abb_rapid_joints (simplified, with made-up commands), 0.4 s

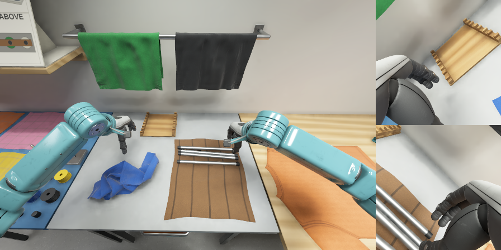R joints 57 40 -55 121 30 -91 61, 513 -168 851, -1 0 -100, 100 -1 -1, 35, tips 15 22 124, 21 72 125, 4 72 126. L joints 45 39 -34 115 30 -89 41, 542 230 852, 0 0 -100, -100 0 0, 96, tips 15 10 124, 21 -103 125, 4 -104 125. Torso joints 233. Base. Head 0 45. Camera 180 0 1290, 71 0 -71, 0 -100 0
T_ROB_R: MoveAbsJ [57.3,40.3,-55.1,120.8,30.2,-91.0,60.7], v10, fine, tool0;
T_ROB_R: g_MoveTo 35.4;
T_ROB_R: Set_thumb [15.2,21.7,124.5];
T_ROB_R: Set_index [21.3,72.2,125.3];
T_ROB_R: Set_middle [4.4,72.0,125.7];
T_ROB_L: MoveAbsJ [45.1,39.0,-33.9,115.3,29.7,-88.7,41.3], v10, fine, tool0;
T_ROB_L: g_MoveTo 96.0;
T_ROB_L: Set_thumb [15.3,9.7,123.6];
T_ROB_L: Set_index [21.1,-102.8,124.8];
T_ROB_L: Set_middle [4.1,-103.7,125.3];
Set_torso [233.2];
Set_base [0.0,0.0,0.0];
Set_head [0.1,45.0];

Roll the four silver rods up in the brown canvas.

T_ROB_R: MoveAbsJ [57.8,39.7,-54.9,117.8,30.3,-89.3,59.3], v40, fine, tool0;
T_ROB_R: g_MoveTo 18.8;
T_ROB_R: Set_thumb [15.3,31.5,124.2];
T_ROB_R: Set_index [21.3,61.9,125.1];
T_ROB_R: Set_middle [4.4,62.2,125.5];
T_ROB_L: MoveAbsJ [47.5,34.3,-36.8,113.3,26.5,-90.5,42.6], v80, fine, tool0;
T_ROB_L: g_MoveTo 59.6;
T_ROB_L: Set_thumb [15.3,-11.1,124.4];
T_ROB_L: Set_index [21.1,-82.4,125.6];
T_ROB_L: Set_middle [4.2,-83.1,125.3];
Set_base [-0.1,-0.2,0.0];
Set_head [0.1,44.9];
